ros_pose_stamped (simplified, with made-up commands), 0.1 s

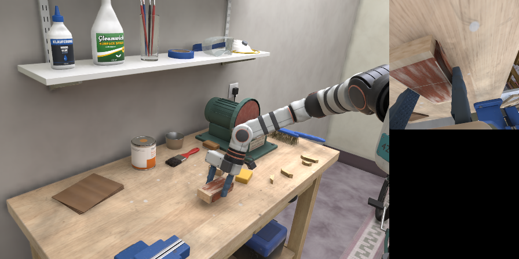R 344 -385 45, 27 20 -94, -61 80 -1, 59. Camera 600 435 620, -16 -91 -38, -99 15 6
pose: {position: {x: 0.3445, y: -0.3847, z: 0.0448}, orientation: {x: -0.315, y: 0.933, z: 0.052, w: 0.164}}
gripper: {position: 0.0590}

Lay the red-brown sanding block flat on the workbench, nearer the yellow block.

pose: {position: {x: 0.3423, y: -0.3847, z: 0.0431}, orientation: {x: -0.319, y: 0.933, z: 0.053, w: 0.160}}
gripper: {position: 0.0514}
